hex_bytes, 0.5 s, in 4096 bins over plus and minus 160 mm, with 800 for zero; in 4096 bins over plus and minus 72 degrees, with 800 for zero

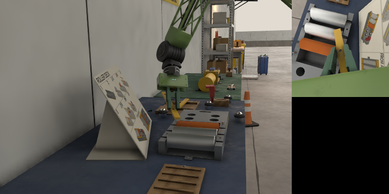R 94 273 1051, -1 82 -58, -98 -13 -16, 21. Base. Camera 384, -1 21 98, 100 3 0

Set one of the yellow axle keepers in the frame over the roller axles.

A429D8B746E58D3A8BE10800800800
